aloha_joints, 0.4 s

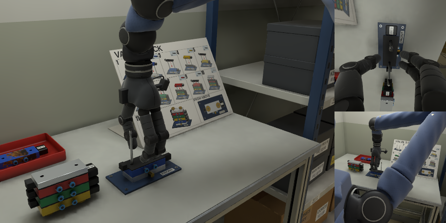R joints 140 31 -122 119 -67 34 3, 637 -135 79, 1 0 -100, -99 17 -1, 48, tips 0 -36 177, 15 34 178, -15 34 178. Torso joints 413. Base. Camera 152 331 427, 61 -71 -36, -76 -65 0
[2.444, 0.544, -2.123, 2.079, -1.175, 0.597, 0.051, 0.31, 0.000, -0.036, 0.177, 0.015, 0.034, 0.178, -0.015, 0.034, 0.178, 0.413, 0.000, 0.000, 0.000]

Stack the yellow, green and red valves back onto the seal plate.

[2.526, 0.481, -2.089, 1.978, -1.227, 0.738, 0.016, 0.43, 0.000, -0.045, 0.177, 0.015, 0.044, 0.178, -0.015, 0.043, 0.178, 0.413, 0.000, 0.000, 0.000]
